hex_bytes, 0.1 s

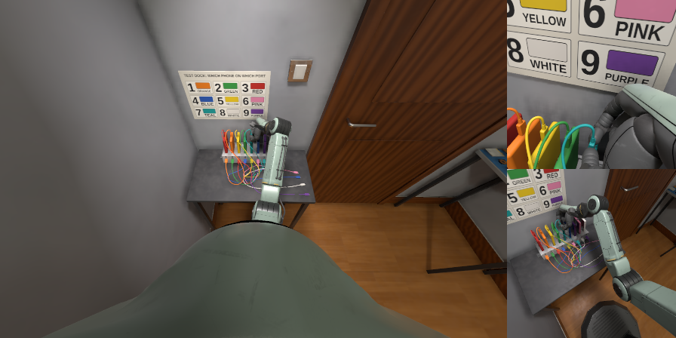R -13 637 662, -50 86 8, 8 -4 100, 0, tips 23 42 129, 24 68 131, 8 54 76, -14 51 67. Base. Camera 1573, 0 82 58, 100 0 0

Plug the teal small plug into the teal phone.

8077FC7F5800800800FD7800800800800800800800800800800800800800800800
